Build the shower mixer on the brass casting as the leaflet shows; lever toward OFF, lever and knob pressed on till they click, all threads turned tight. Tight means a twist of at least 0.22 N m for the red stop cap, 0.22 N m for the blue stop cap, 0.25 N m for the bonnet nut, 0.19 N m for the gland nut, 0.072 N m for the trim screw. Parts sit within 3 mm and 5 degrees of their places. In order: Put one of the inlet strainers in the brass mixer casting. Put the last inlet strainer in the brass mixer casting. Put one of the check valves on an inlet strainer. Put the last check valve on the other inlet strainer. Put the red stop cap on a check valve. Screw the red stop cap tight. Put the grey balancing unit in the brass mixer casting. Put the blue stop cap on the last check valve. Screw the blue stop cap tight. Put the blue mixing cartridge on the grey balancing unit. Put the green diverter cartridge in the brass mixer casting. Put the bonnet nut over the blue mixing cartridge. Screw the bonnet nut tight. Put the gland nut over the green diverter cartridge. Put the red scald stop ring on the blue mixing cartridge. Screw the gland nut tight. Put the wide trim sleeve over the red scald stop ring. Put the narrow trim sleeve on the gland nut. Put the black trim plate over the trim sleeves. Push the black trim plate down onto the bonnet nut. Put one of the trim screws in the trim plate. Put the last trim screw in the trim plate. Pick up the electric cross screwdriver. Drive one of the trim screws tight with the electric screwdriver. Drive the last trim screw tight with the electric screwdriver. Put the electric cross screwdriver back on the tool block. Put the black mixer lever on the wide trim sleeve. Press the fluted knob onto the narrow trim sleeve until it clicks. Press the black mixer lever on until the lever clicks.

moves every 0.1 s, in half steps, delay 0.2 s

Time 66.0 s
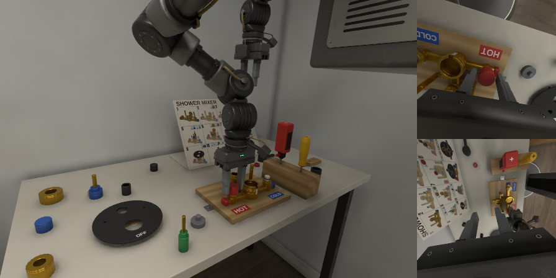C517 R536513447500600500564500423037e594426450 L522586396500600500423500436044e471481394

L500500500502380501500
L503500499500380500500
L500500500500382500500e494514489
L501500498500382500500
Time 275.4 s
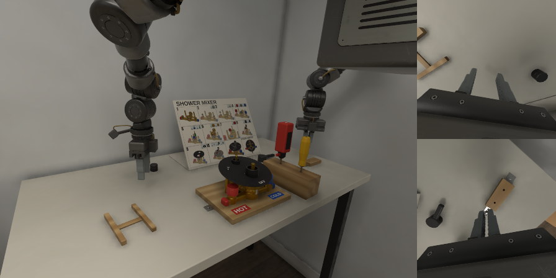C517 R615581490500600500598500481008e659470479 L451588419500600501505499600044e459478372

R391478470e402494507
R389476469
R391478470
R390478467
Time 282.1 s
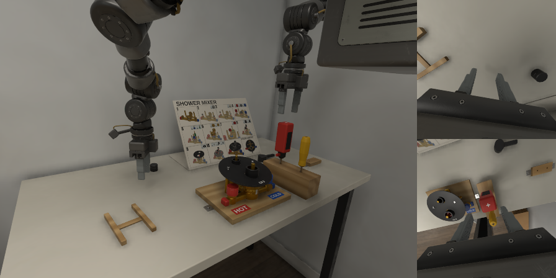C517 R572536444500600500582499557062e614440477 L451588419500600500505499600044e459478372

R500506500502500501500
R501500498
hold
R500500500
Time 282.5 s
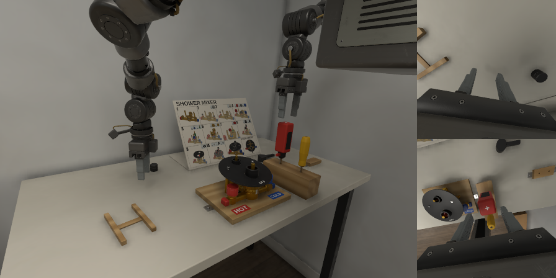C517 R572538444500600500581500558062e614443478 L451588419500600500505499600044e459478372

R498512504
R500528506500502500500
R500542504
R501550503
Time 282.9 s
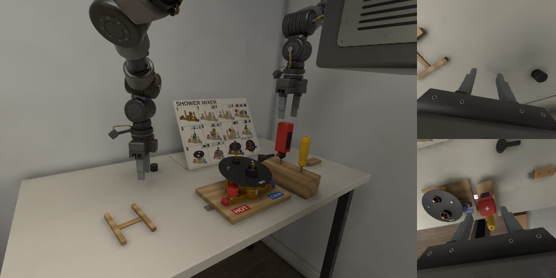C517 R572540444500600500581500558062e614443478 L451588419500600501505499600044e459478372

R500554500
R500554500500500500500
R500554500
R500554500
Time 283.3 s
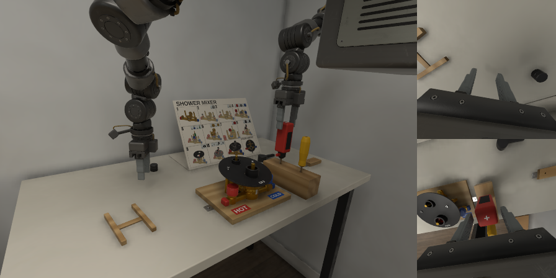C517 R572550445500600500582500558062e613451478 L451588419500600500505499600044e459478372

R500544500
R500532500e496518498
R500518500
hold
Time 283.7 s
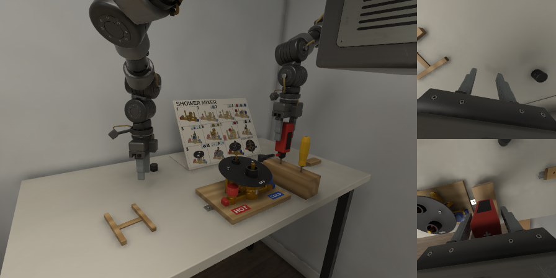C517 R572560445500600500582500558062e613460478 L451588419500600500505499600044e459478372

hold
R500498500500500500470
hold
hold
hold
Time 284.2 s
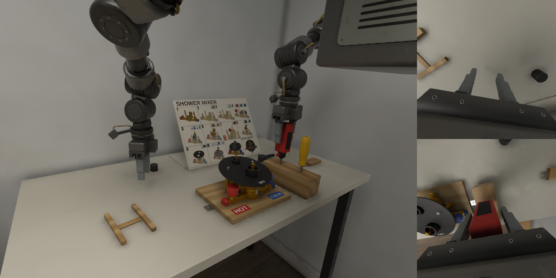C517 R572561445500600500582500558062e612461478 L451588419500600500505499600044e459478372

hold
hold
hold
hold
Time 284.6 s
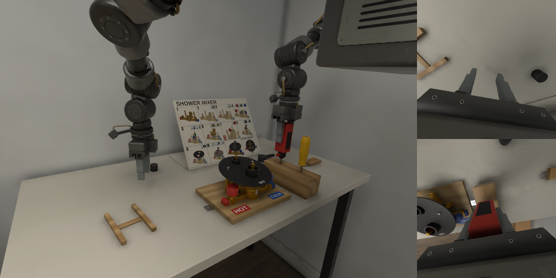C517 R571561445500600500582500558042e612461478 L451588419500600501505499600044e459478372

R503478499
R503452499
R500416500
R495392496
R478388484500498500500
